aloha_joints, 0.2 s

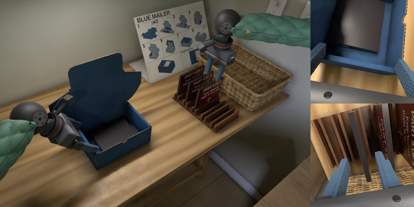R joints 110 67 -110 105 -83 86 -56, 737 -464 177, 0 0 -100, 100 5 0, 41. L joints 71 43 -73 102 100 -62 -37, 783 51 100, 1 -65 -76, -100 -1 0, 110. Torso joints 600. Base. Camera 242 228 751, 57 -48 -67, -59 -80 7
[1.231, 0.747, -1.279, 1.786, 1.739, -1.084, -0.648, 1.00, 1.912, 1.171, -1.918, 1.828, -1.457, 1.500, -0.985, 0.37, 0.600, 0.000, 0.000, 0.000]

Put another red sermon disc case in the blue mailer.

[1.228, 0.742, -1.286, 1.782, 1.734, -1.087, -0.649, 1.00, 1.873, 1.171, -1.923, 1.830, -1.481, 1.465, -0.986, 0.37, 0.599, 0.000, 0.000, 0.000]
